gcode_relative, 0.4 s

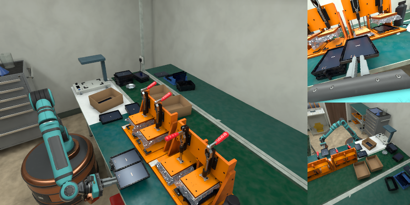R 288 -796 74, 97 -6 -25, -7 -100 -2, 10. Base. Camera 168 -1445 967, 42 73 -54, 86 -51 -1

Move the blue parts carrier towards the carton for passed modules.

G91 G1 X-10.4 Y53.4 Z82.0 A3.2 B-7.6 C-5.5 S0.0
